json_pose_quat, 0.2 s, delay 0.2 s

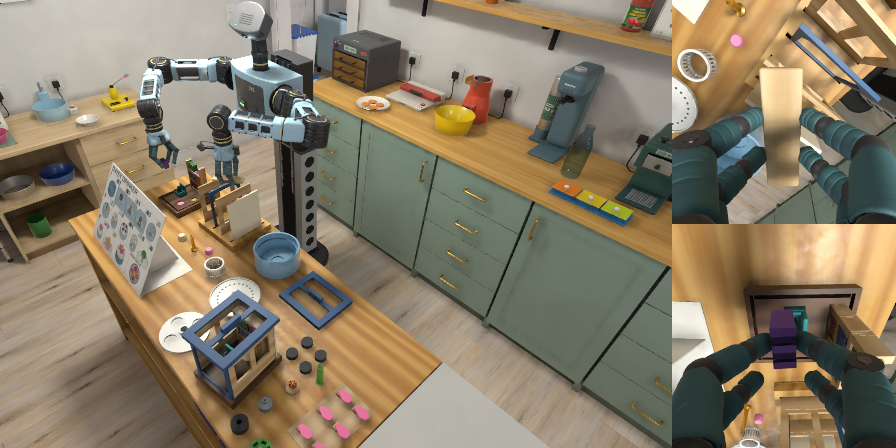R 473 -109 184, -1 17 -99, -100 -4 0, 13, tips 18 -15 131, 19 14 132, -19 25 131, -19 -25 131. L 410 280 278, 0 0 -100, -73 -68 0, 25, tips 19 19 131, 19 -22 132, -19 -22 131, -19 19 132. Base. Camera 1015 1425 1100, -55 -55 -63, -73 69 4
{"right": {"position": [0.473, -0.109, 0.184], "rotation": [0.058, -0.720, 0.689, 0.059], "gripper": 0.013, "thumb": [0.018, -0.015, 0.131], "index": [0.019, 0.014, 0.132], "middle": [-0.019, 0.025, 0.131], "ring": [-0.019, -0.025, 0.131]}, "left": {"position": [0.410, 0.280, 0.278], "rotation": [0.001, -0.916, 0.401, 0.002], "gripper": 0.025, "thumb": [0.019, 0.019, 0.131], "index": [0.019, -0.022, 0.132], "middle": [-0.019, -0.022, 0.131], "ring": [-0.019, 0.019, 0.132]}, "base": [0.000, 0.000, 0.000]}

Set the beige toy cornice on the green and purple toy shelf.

{"right": {"position": [0.395, -0.028, 0.210], "rotation": [0.077, -0.718, 0.686, 0.086], "gripper": 0.000, "thumb": [0.018, -0.006, 0.128], "index": [0.019, 0.000, 0.127], "middle": [-0.019, 0.026, 0.131]}, "left": {"gripper": 0.010, "thumb": [0.019, 0.009, 0.128], "index": [0.019, -0.009, 0.128], "middle": [-0.019, -0.009, 0.128], "ring": [-0.019, 0.007, 0.129]}}
